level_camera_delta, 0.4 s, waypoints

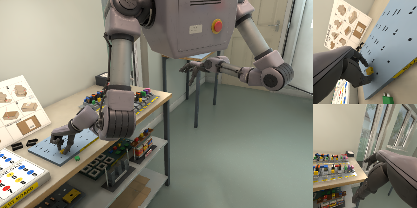R 154 444 1249, -56 81 19, -31 -42 86, 96, tips 15 -12 123, 26 105 124, 5 106 125, -16 106 122, -40 102 103. L -438 622 840, -31 91 -29, 85 12 -52, 15, tips 15 -25 124, 22 -68 126, 5 -44 74, -11 -40 66, -27 -38 59. Base. Camera 655, -1 44 90, 100 3 0

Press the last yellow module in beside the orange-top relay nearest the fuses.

R500500500t500500500i500500500r500500500 L502471503484490511501t500500500i499500500m500500500r500500500l500500500
